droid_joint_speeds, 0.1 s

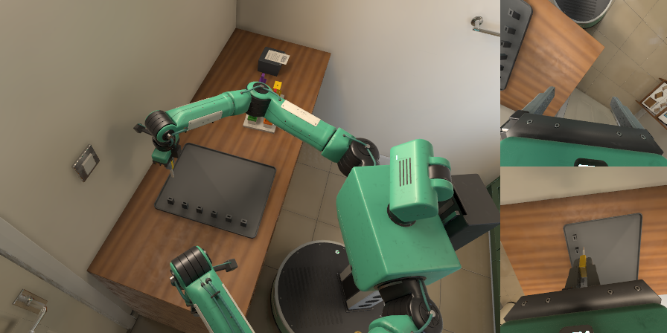R joints 99 39 -82 72 -90 105 54, 705 -312 1068, 2 -3 -100, -36 -93 3, 11. L joints 109 29 -93 88 107 -97 60, 618 119 1092, 0 0 -100, 0 100 0, 110. Torso joints 572. Base. Camera 558 350 2052, -11 -54 -84, -99 11 6

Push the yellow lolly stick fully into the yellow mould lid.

[0.07, 0.58, 0.00, 0.72, -0.04, 0.04, -0.44, 1.00, -0.01, 0.00, 0.00, -0.01, 0.00, 0.00, -0.01, 0.00, 0.001, 0.000, 0.000, 0.00]
